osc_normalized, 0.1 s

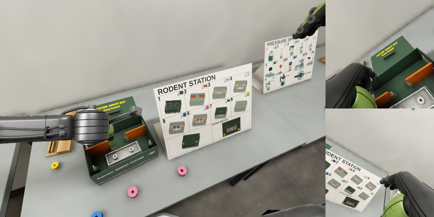R 319 -376 477, 0 0 -100, 100 0 0, 96, tips 15 -12 123, 21 106 124, 4 106 125, -13 107 122, -28 104 102. L 413 106 159, -1 1 -100, -96 -28 1, 51, tips 15 0 124, 15 -87 125, 6 -44 74, -10 -40 66, -21 -39 59. Base. Camera 98 -18 627, 64 -13 -76, -20 -98 0

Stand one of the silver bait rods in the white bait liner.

[0.000, 0.002, 0.001, 0.000, 0.000, 0.000, -1.00, 0.000, 0.000, 0.000, 0.000, 0.000, 0.000, 0.000, 0.000, 0.000, 0.000, 0.000, 0.000, 0.000, 0.000, 0.000, 0.069, 0.122, 0.020, 0.002, 0.002, -0.037, 0.27, 0.000, -0.019, 0.000, 0.000, 0.026, 0.000, 0.000, 0.000, 0.000, 0.000, 0.000, 0.000, 0.000, 0.000, 0.000, 0.000, 0.000, 0.000]
